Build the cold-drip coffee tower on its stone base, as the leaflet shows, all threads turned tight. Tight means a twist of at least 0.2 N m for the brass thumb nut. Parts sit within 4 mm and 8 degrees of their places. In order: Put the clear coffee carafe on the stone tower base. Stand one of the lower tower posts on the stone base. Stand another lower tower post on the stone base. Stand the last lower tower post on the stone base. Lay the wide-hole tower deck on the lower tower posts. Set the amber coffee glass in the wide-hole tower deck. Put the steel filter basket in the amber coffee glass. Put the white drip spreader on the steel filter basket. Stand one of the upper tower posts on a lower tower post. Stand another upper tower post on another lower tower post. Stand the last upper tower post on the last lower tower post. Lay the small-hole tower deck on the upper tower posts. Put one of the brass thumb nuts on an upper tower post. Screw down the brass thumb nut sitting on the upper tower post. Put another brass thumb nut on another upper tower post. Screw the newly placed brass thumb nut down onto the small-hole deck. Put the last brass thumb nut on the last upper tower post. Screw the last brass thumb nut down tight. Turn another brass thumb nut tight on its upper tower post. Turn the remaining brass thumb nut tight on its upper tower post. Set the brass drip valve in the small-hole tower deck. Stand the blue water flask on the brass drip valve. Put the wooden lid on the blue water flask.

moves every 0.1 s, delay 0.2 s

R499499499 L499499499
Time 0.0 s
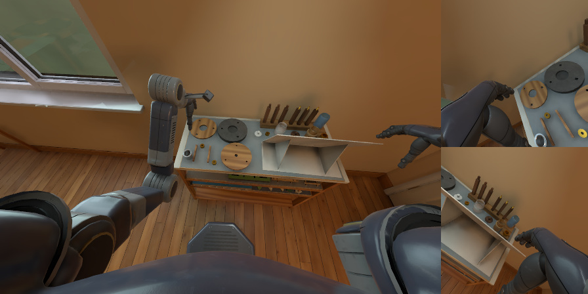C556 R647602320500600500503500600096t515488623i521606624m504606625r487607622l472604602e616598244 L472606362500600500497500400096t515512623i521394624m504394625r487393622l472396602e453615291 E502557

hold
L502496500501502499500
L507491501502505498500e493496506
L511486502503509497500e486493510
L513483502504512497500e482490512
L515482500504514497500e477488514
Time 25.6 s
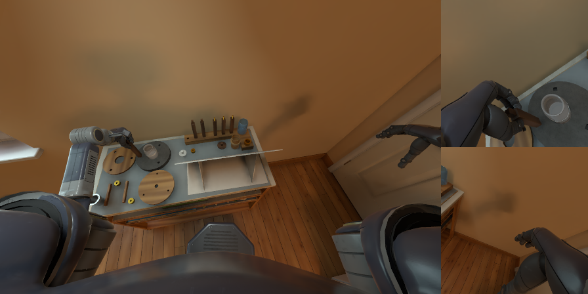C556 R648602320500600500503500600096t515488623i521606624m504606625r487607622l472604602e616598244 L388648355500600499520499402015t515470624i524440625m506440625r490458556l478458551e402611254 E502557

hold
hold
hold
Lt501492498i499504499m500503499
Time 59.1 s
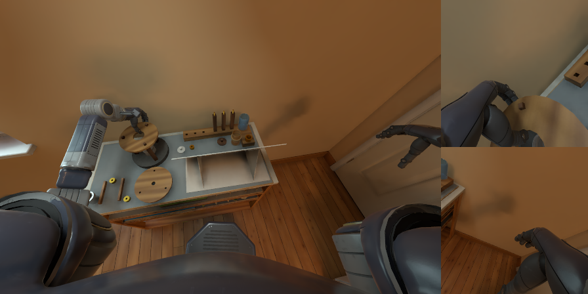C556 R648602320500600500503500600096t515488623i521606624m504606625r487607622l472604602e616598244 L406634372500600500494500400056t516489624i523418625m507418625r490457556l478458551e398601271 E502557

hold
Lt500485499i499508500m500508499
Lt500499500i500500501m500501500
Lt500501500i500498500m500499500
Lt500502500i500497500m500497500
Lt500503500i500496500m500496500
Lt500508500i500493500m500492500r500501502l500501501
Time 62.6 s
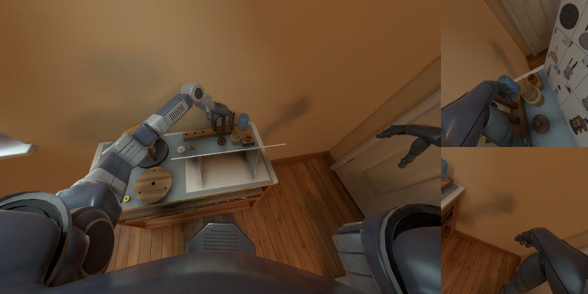C556 R648602320500600500503500600096t515488623i521606624m504606625r487607622l472604602e616598244 L509635377500600500406500466075t515498625i523409626m507408625r490460566l478461559e435591311 E502557

L532515500501510500500e538491507
L515518499501505499500
L502514499
L498506499
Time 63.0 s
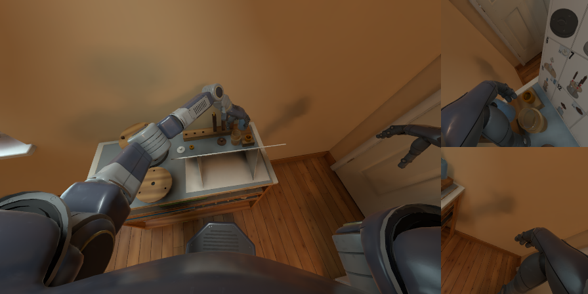C556 R647603320500600500503500600096t515488623i521606624m504606625r487607622l472604602e615598244 L523642377500600500402500481075t515498625i523409626m507408625r490460566l478461559e450587314 E502557

L498501499500500500500
hold
hold
hold
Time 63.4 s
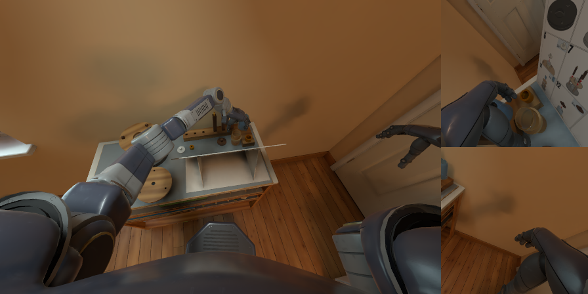C556 R647602320500600500503500600096t515488623i521606624m504606625r487607622l472604602e616598244 L523644378500600500402500481075t515498625i523409626m507408625r490460566l478461559e451588314 E502557

Le497493504
Le495488506
L498498499e496487506
Le498488505
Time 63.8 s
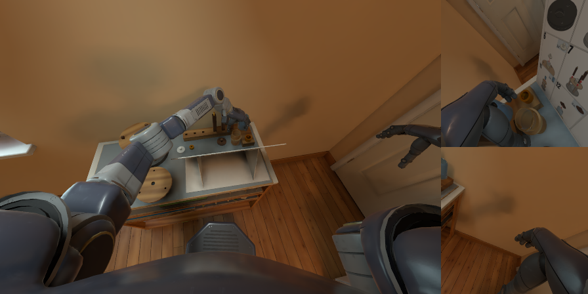C556 R647602320500600500503500600096t515488623i521606624m504606625r487607622l472604602e616598244 L523644378500600500402500481075t515498625i523409626m507408625r490460566l478461559e450585315 E502557

Le499489505
hold
hold
hold
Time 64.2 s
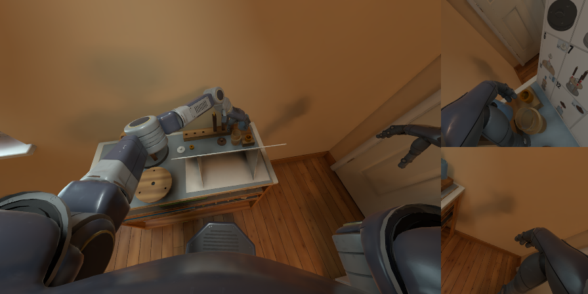C556 R647602320500600500503500600096t515488623i521606624m504606625r487607622l472604602e616598244 L523644378500600500402500481075t515498625i523409626m507408625r490460566l478461559e448581317 E502557

L499510498t500496500i500503500m500505500
L499520498
L499522499t500496500i500503500m500505500
L499518499t500499500i500499500m500501500
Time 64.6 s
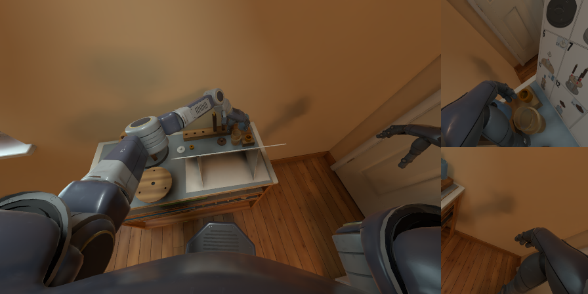C556 R647602320500600500503500600096t515488623i521606624m504606625r487607622l472604602e616598244 L523648377500600500402500481069t515496625i523411626m507412625r490460566l478461559e450583316 E502557

L499509498t500492500i500503500m500504500r500500499l501499499
Lt499498500i500502500m500501500r499500500l501500500
Lt500492500i500503500m500504500r500500499
Lt500502500m500499500r500500501
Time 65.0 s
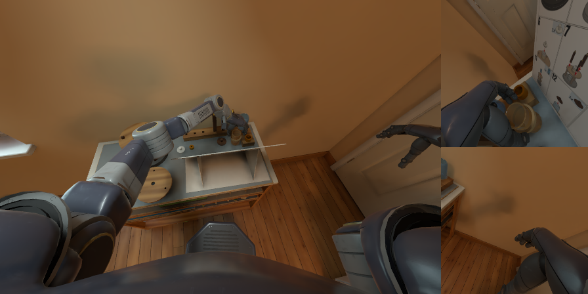C556 R647602320500600500503500600096t515488623i521606624m504606625r487607622l472604602e616598244 L523653377500600500402500481061t515490625i523414626m507415625r490460566l479461559e452585315 E502557

Lt500502500
hold
hold
hold
L498499499
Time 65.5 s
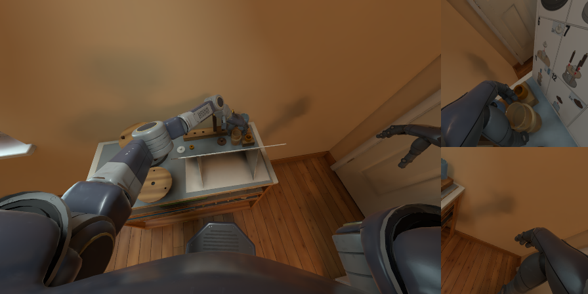C556 R647602320500600500503500600096t515488623i521606624m504606625r487607622l472604602e616598244 L523653378500600500402500481062t515492625i523415626m507415625r490460566l479461559e452585315 E502557

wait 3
Lt500496500i500504500m500505500
hold
Lt500496500i500504500m500505500
Lt500496500i500504500m500505500
Lt500496500i500505500m500505500
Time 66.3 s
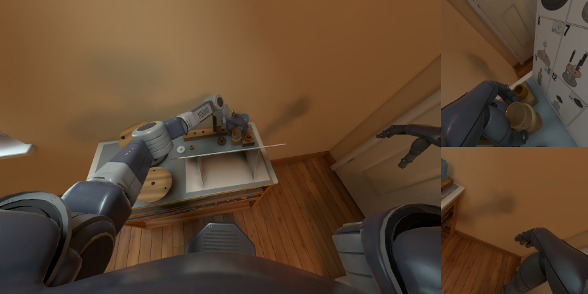C556 R647602320500600500503500600096t515488623i521606624m504606625r487607622l472604602e616598244 L523653378500600500402500481055t515488625i523418626m507419625r490460566l479461559e452585315 E502557

Lt500496500i500505500m500505500
Lt500496500i500505500m500505500
Lt500496500i500506500m500501500
Lt500501500i500506500
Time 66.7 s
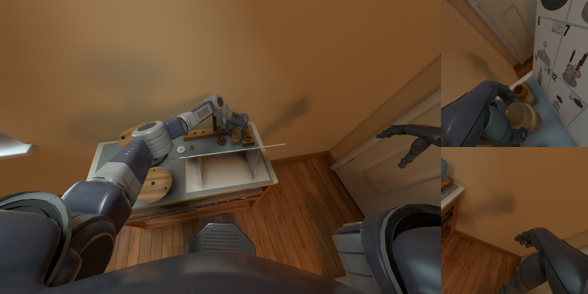C556 R647602320500600500503500600096t515488623i521606624m504606625r487607622l472604602e616598244 L523653378500600500402500481046t515485625i523424626m506424626r490460566l479461559e452585315 E502557

Lt500496499i500502499m500502499r500500499
Lt501490499i500504499m500505499r500500497l500499498
Lt501483497i500505498m500508498l501500497
L498492498i499506499r500500497
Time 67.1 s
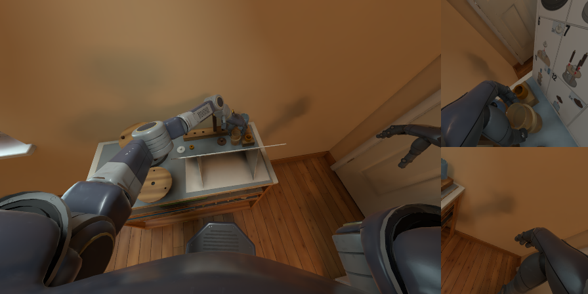C556 R647602320500600500503500600096t515488623i521606624m504606625r487607622l472604602e616598244 L523653378500600500402500481045t515485624i524426625m507425625r490460565l479461559e452585315 E502557

L497479498t501484498i499508499m499508498r500500497l501500497
L488470498500498500500r500500497e477488504
L475466495500496500500r500500497l500500498e462488502
L462469492500494500500m500508498r500500497l500500498e452491497
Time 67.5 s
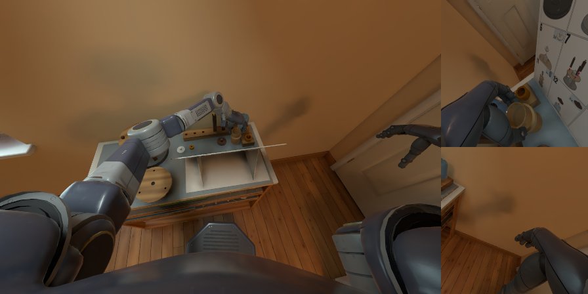C556 R647602320500600500503500600096t515488623i521606624m504606625r487607622l472604602e615598244 L521646377500600500402500480043t515483624i524426626m506426625r490460562l479461555e446582316 E502557

L455475491500493500500e451495491
L452479491500492499500r500499497l500499498e454497488
L452481491499492499500e457495485
L453481492499492500500e461494483
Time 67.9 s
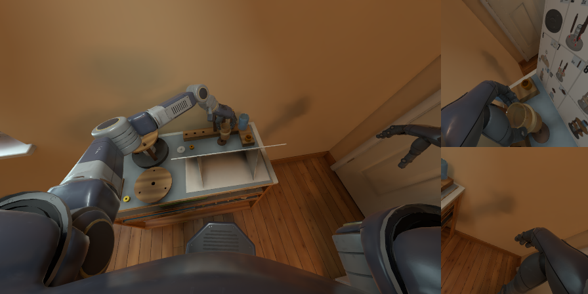C556 R648602320500600500503500600096t515488623i521606624m504606625r487607622l472604602e616598244 L503635374500600500405501470043t515484625i524426626m506426625r490460559l479461553e424580312 E502557

L453481492500492500500e463494481
L452481491500493500500r499499499l500499499
L452481491499493500500
L452481492499492500500e472494478
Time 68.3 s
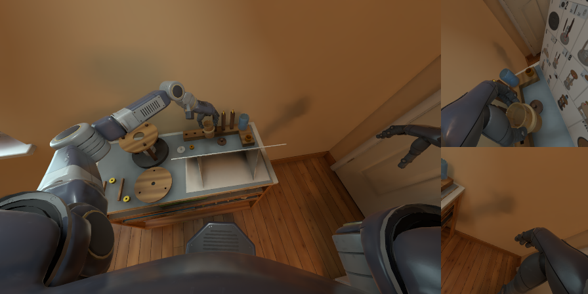C556 R648602320500600500503500600096t515488623i521606624m504606625r487607622l472604602e616598244 L482627370501600500409501458043t515484625i524426626m506426625r490459557l479460552e406577303 E502557

L452481492500492501500r500498499l500499499e473491477
L453481491500492501500e475491476
L453481492499492500500e478492476
L452481492499492500500e480492476
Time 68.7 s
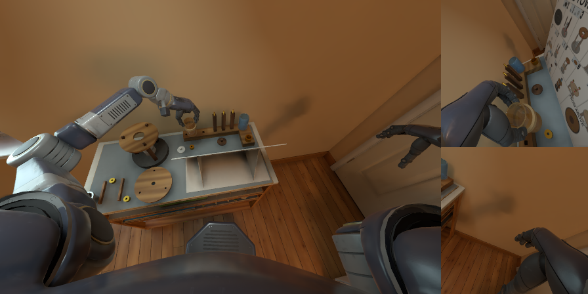C556 R648602320500600500503500600096t515488623i521606624m504606625r487607622l472604602e616598244 L461618367500600500415500447043t515484625i524426626m506426625r490457556l478458551e393574292 E502557

L452480492500492500500e482493476
L453481491500492500500e484493476
L453481491500493500500e486492477
L453481492500493500500e488492478
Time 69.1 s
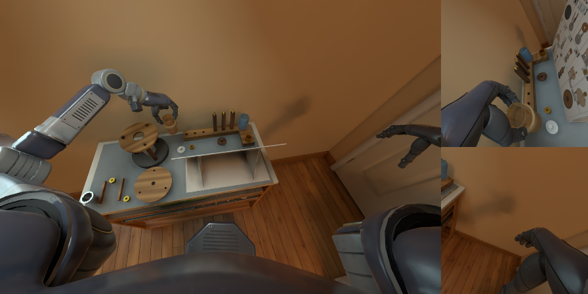C556 R648602320500600500503500600096t515488623i521606624m504606625r487607622l472604602e616598244 L440610363500600500422500437043t515484625i524426626m506426625r490457556l478458551e385571280 E502557

L452481492499492500500e490492480
L452483491499492500500e491492480
L452486492500492500500e492492481
L459499493500493500500
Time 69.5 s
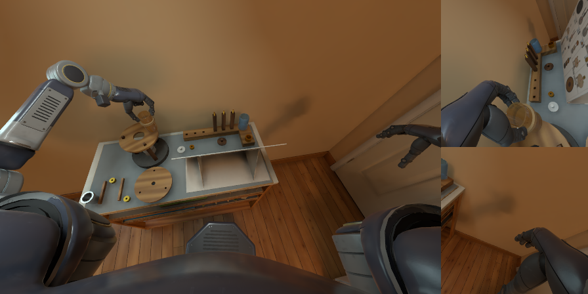C556 R648602320500600500503500600096t515488623i521606624m504606625r487607622l472604602e616598244 L419602360501600500430500428043t515484625i524426626m506426625r490457556l478458551e380568270 E502557

L471518494500495501500
L484528496500497501500
L494524498
L499515500500500500500
